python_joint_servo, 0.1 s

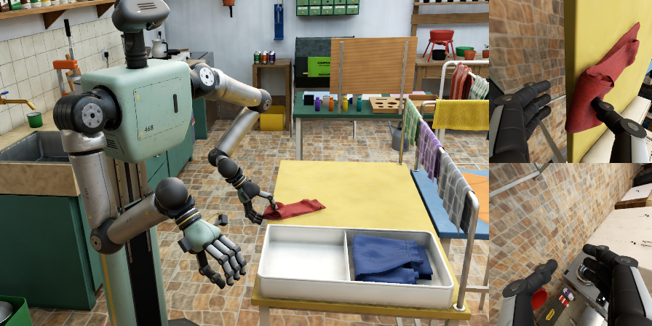R joints 8 5 -7 125 41 -90 -32, 579 -263 222, 66 0 -75, 75 0 66, 40, tips 0 -30 145, 23 28 147, 0 28 147, -23 28 147. L joints 24 70 -124 125 79 -49 -121, 253 386 2, 59 24 -77, 72 29 63, 63, tips 0 42 145, 23 -39 147, 0 -39 147, -23 -39 146. Torso joints 814. Base. Camera 1162 -954 869, -56 74 -37, 81 59 -4
right.servo_j([0.131, 0.091, -0.121, 2.180, 0.717, -1.578, -0.565])
right.gripper.move(0.040)
right.move_thumb(0.000, -0.030, 0.145)
right.move_index(0.023, 0.028, 0.147)
right.move_middle(0.000, 0.028, 0.147)
right.move_ring(-0.023, 0.028, 0.147)
left.servo_j([0.412, 1.221, -2.167, 2.187, 1.385, -0.859, -2.111])
left.gripper.move(0.063)
left.move_thumb(0.000, 0.042, 0.145)
left.move_index(0.023, -0.039, 0.147)
left.move_middle(0.000, -0.039, 0.147)
left.move_ring(-0.023, -0.039, 0.146)
torso.move(0.814)
base.move(0.000, 0.000, 0.000)

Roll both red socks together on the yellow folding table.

right.servo_j([0.132, 0.093, -0.123, 2.180, 0.717, -1.579, -0.563])
right.move_ring(-0.023, 0.027, 0.146)
left.servo_j([0.121, 1.190, -1.886, 2.166, 1.445, -0.788, -2.236])
left.gripper.move(0.048)
left.move_thumb(0.000, 0.037, 0.144)
